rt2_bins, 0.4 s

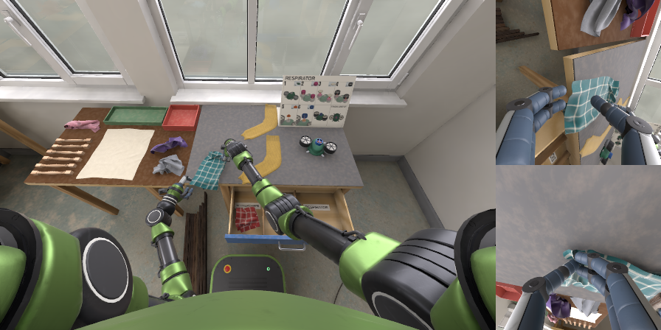R 679 134 788, 18 37 -91, -98 -6 -21, 0, tips 0 -8 145, 12 4 146, -12 3 147. L 497 297 797, 70 -19 -69, 68 -15 72, 36, tips 0 27 145, 12 -26 146, -12 -26 146. Base. Head 0 57. Camera 103 1 1601, 54 0 -84, 0 -100 0

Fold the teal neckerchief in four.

0 128 128 128 128 128 128 255 128 128 128 128 128 128 128 128 128 135 127 117 128 117 134 183 128 128 128 128 128 128 128 128 128 128 128 128 128 128
